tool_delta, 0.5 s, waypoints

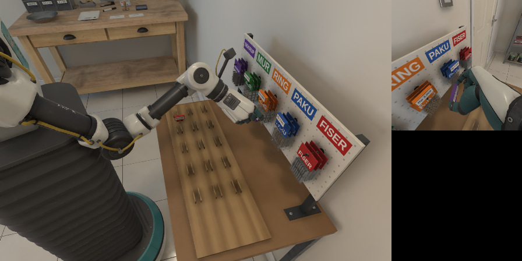R 185 449 520, 59 71 38, 53 0 -85, 29, tips 13 15 124, 16 74 126, 6 45 63, -10 43 56, -22 42 51. Base. Camera 716, -1 71 70, 100 1 0

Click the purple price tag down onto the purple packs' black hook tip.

R503500497498501501485t503522496i502477495m500500500r500500500l501499500 B500500500
